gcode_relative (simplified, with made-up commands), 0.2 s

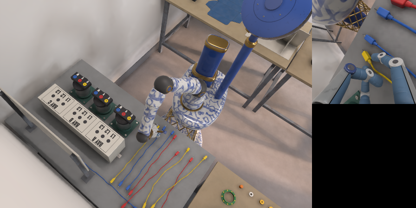R 314 -143 38, -66 11 -74, 73 -13 -67, 37, tips 0 28 103, 18 17 147, -20 16 147. Base. Camera 934 -1 1488, -47 -13 -87, -41 91 8

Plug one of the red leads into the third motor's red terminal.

G91 G1 X2.1 Y5.5 Z36.8 A-0.1 B0.4 C1.0 S34.0
M100 (middle) 0.9 0.3 -0.5
